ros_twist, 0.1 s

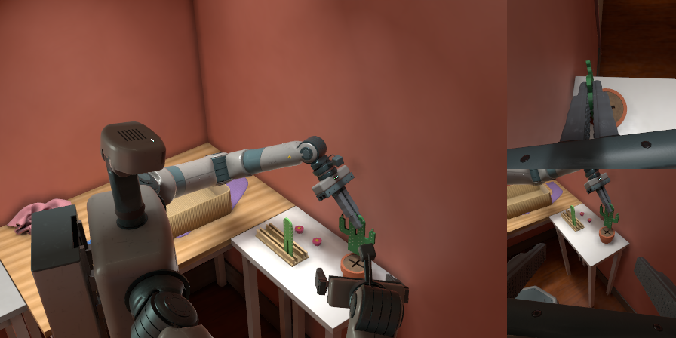R 457 -295 490, 24 81 -53, 93 -34 -12, 128. L 698 187 202, 35 -59 -73, -86 -51 0, 6. Base. Camera 51 -1132 1372, 21 81 -55, 96 -28 -6

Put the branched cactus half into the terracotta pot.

right_twist: {linear: {x: 0.001, y: -0.005, z: -0.002}, angular: {x: 0.00, y: 0.00, z: 0.00}}
right_gripper: {position: 0.128}
left_twist: {linear: {x: -0.006, y: -0.042, z: -0.031}, angular: {x: 0.00, y: 0.00, z: 0.00}}
left_gripper: {position: 0.000}
cmd_vel: {linear: {x: 0.000, y: 0.000}, angular: {z: 0.00}}
